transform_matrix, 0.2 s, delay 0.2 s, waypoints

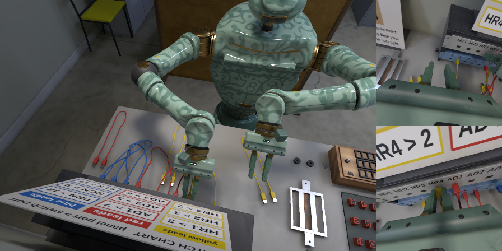R 712 -156 158, 75 0 -66, -1 -100 -1, 14. L 617 29 191, 77 0 -64, -1 -100 0, 27. Base. Camera 900 -102 805, -55 -14 -82, -23 97 -2
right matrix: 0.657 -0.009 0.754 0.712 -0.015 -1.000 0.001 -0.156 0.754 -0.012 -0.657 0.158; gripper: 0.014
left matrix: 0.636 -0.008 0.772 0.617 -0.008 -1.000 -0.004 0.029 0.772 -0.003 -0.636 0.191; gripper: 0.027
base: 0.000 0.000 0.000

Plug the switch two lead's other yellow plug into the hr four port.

right matrix: 0.648 -0.007 0.762 0.713 -0.010 -1.000 0.000 -0.156 0.762 -0.008 -0.648 0.158; gripper: 0.000
left matrix: 0.636 -0.011 0.772 0.619 -0.012 -1.000 -0.005 0.030 0.772 -0.007 -0.636 0.190
